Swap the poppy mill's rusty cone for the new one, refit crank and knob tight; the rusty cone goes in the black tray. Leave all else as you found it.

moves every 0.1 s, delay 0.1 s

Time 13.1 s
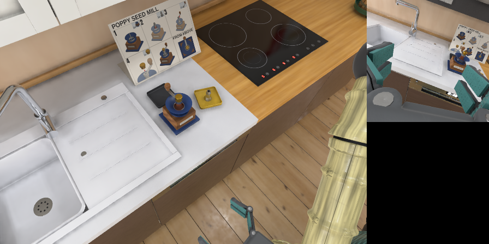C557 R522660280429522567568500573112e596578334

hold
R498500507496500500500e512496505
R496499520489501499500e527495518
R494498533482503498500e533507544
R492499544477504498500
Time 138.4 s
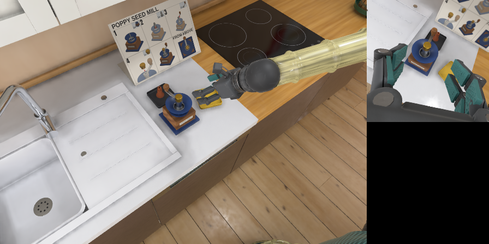C557 R519655385444571542560500580079e669592377

done
